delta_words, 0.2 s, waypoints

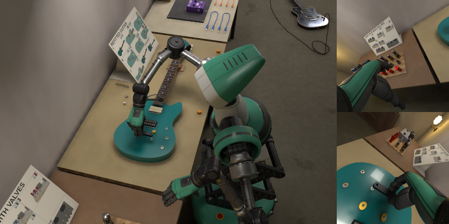R -175 1302 1068, 0 100 1, -26 1 -97, 13, tips 15 31 124, 24 60 125, 6 59 125, -10 43 56, -22 41 51. L 17 1142 625, 0 100 0, 100 0 6, 96, tips 15 12 123, 21 -106 124, 4 -106 125, -13 -107 122, -28 -104 102. Base. Camera 1400, -2 74 68, 100 3 0

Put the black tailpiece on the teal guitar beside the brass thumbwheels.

R left 1 down 5 near 1 ccw 1 close 13t500514496i499495498m499493497r501500500l501499501 L up 1 B500500501
